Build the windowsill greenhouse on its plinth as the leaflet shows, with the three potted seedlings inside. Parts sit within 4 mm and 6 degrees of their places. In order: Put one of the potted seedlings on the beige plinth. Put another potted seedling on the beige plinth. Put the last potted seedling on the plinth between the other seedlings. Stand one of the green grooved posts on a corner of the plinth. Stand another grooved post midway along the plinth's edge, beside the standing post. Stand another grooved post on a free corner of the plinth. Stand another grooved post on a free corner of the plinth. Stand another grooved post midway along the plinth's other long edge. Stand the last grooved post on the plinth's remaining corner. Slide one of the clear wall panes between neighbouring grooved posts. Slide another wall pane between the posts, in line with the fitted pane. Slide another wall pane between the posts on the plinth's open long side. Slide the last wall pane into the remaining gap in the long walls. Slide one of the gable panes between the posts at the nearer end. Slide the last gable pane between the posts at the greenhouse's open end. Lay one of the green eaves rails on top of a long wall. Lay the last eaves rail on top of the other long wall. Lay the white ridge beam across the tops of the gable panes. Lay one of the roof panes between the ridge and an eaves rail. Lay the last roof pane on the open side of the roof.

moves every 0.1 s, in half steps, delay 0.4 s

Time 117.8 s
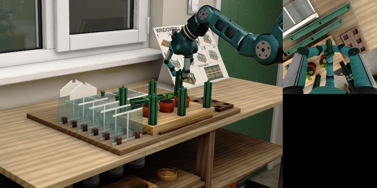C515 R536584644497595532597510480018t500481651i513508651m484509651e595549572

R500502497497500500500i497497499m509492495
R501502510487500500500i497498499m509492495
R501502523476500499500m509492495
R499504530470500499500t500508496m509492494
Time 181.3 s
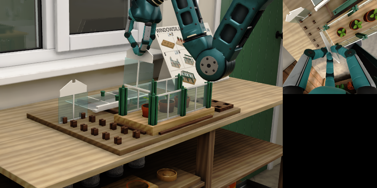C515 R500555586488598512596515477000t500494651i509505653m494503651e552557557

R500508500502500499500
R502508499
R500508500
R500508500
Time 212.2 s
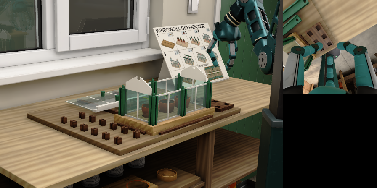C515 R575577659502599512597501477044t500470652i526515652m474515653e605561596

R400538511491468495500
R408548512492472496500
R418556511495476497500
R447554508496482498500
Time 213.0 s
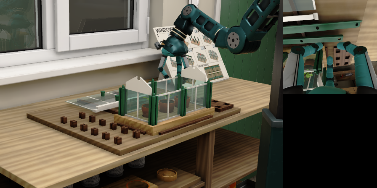C515 R533595663510599501597490523044t500470652i526515652m474515653e583548612

R500500500500500500500
hold
hold
R500516500
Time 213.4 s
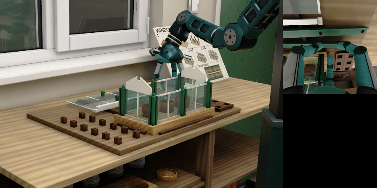C515 R531599663510599501596490527044t500470652i526515652m474515653e580546614

R500532500
R502536499
R500532500
R500526500
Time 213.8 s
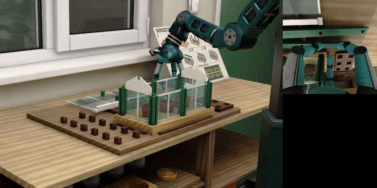C515 R531600664510599501596490527044t500470652i526515652m474515653e580545614

R500520500
R500512500501500502500
hold
hold
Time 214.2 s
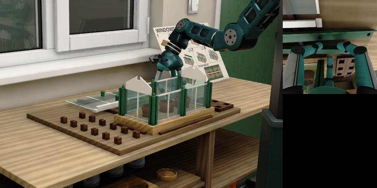C515 R531607663511599500596490527044t500470652i526515652m474515653e580546614

hold
Rt500502500i498499500m503498500
Rt500508500i493496500m508496500
Rt500512500i490494500m511494500
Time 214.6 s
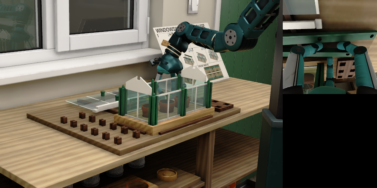C515 R531609663510599501596490527044t500470652i526515652m474515653e580546614

Rt500506500i495497500m504498500
Rt500503498i495497497m507496496
Rt500506496i490494494m513492492
Rt500509494i487492492m517490490
hold
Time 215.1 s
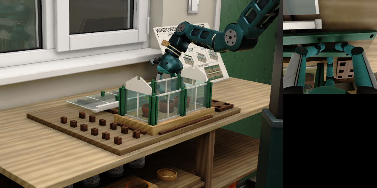C515 R531609663510599501596490527031t500477653i520511653m478513654e580546614

Rt500507497
hold
Rm517490492
R500496500
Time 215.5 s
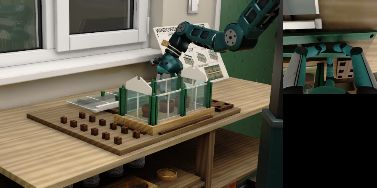C515 R531609663510599501596490527026t500480650i517510650m478513652e580546614

R500484500
R500468500
R500458503
R497448505500500503500i492495496
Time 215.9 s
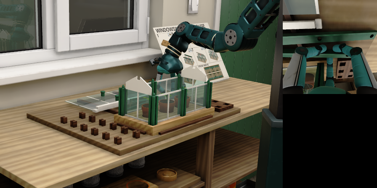C515 R531609663510599501596490527025t500481650i515509649m478513652e580546614

R487432503497500505500
R478420492494500508500
R473420468492498506500
R474428441491498505500
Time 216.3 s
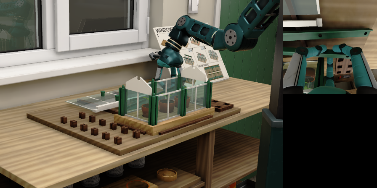C515 R531602664510600501596490527025t500481650i515509649m478513653e580546614

R478438424491500502500
R489452421493500501500
R496482439494500499500
R499506462494500499500
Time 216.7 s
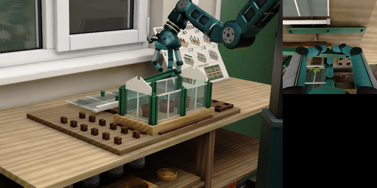C515 R525584657504600496596497528025t500481650i515509649m478513653e578545614

R502510483
hold
hold
R500500500
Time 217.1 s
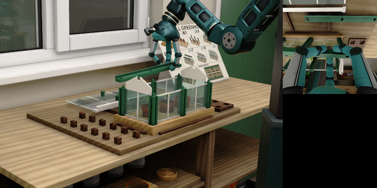C515 R524578644504600492596498528025t500481650i515509649m478513653e578548608

hold
hold
R504504499494498499500
R507510496492498499500
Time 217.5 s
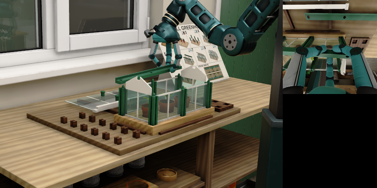C515 R524579643504600492596498528025t500481650i515509649m478513653e578548608

R506512495492498499500
R506510495494498499500
R503508497
R502506499
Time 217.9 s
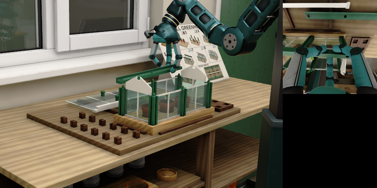C515 R525580643505599489596499529025t500481650i515509649m478513653e578548608

R500506500
R500508500
R500508500
R500508500
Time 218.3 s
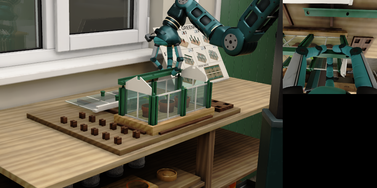C515 R525582642505599486595499530025t500481650i515509649m478513653e579548608

R500508500
R500508500
hold
hold
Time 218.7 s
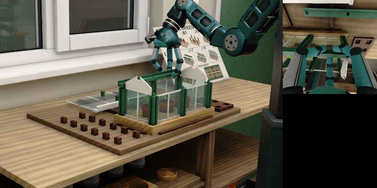C515 R525584642505599486595499530025t500481650i515509649m478513653e579549608

hold
Rt500503499i494496497m515491493
Rt500497500i501500500m508496496
Rt500490502i509505503m499501499
Rt500488503i512507504m496502500
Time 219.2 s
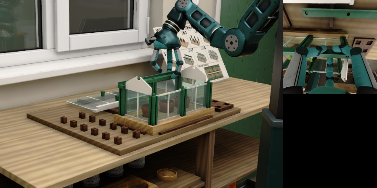C515 R525585642505599486595499530024t500481650i515509649m478513653e579549608

Rt500489503i512507503m495503500
Rt500495501
Ri502501500m498501500
hold
Rt500501500
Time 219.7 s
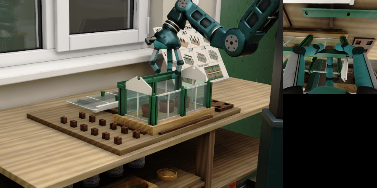C515 R525585642505599486595499530039t500471652i524514652m476514652e579549608

hold
R500492500
R500476500
R498464501500498500500
R498460504504492499500
R492470512513480500500
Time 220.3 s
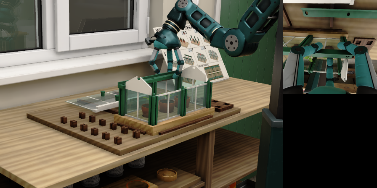C515 R525585642505599486595499530046t500469652i528516653m473516652e579549608

R482484525524464501500
R477500535531452500500
R475510542533446499500
R478514545533446496500
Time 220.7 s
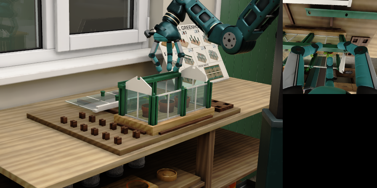C515 R525577643506599489594498534046t500469652i527516653m473516652e578547609

R479516549533444496500
R481518552530442496500
R486518556529442494500
R492516556528442493500
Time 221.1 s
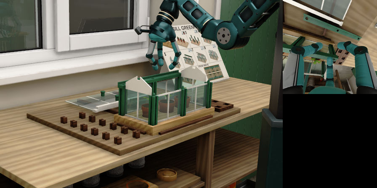C515 R520578652506599514576487564046t500469652i527516652m473516652e573544611

R498516557526442491500
R501514557524440491500
R506512555521440488500
R511510551520440486500
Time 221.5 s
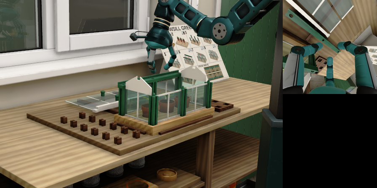C515 R516582665498592539538465586046t500469652i527516653m473516652e569540613

R516508547518438487500
R518508540515438487500
R520506533513438484500
R521506525510438481500
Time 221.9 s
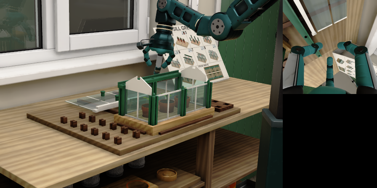C515 R517584676487586549500451587046t500469652i527516652m473516652e569538615

R523508518507438481500
R525510511506438482500
R527510504503438479500
R527512495502440477500
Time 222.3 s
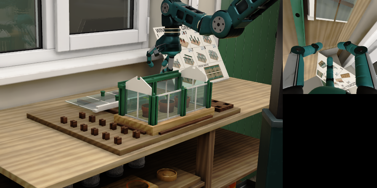C515 R520586685473583548456445571046t500469652i527516652m473516652e570536619

R526512491501440476500
R527516485498440476500
R526518478497442474500
R520516481496456477500
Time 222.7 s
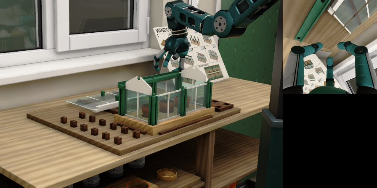C515 R526588686465586536422452540046t500469652i527516652m473516652e572536620

R509508489498478488500
hold
hold
hold
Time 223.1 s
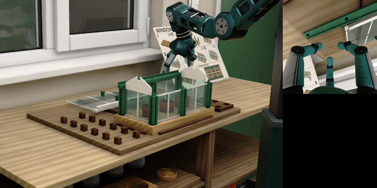C515 R532592682470593521405468503046t500469652i527516652m473516652e573538619

R508514488498478488500
R516530479496458477500
R513540478498464478500
R507540486500478487500
R502526493501490494500
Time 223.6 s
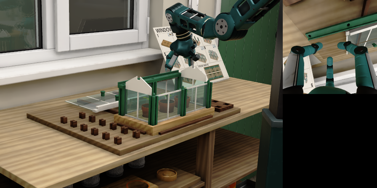C515 R533593681472594518404472496046t500469652i527516652m473516652e573538618

R502510499
R500500500500500500500
hold
hold
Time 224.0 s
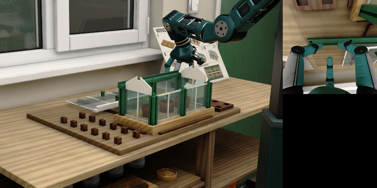C515 R535600678481598511405484474046t500469652i527516652m473516652e572539616

R500500500
R500510500
R500526500498500501500
R500534500
R501532502
